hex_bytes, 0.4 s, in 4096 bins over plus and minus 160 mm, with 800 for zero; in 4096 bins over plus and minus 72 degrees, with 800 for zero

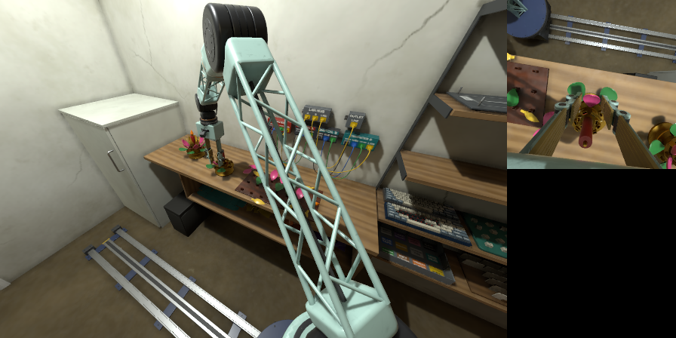R -225 566 839, 1 100 -2, -89 2 45, 51. Base. Head -20 37. Camera 682, 0 60 80, 100 0 0

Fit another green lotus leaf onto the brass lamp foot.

804802655800800800B61800800800800800
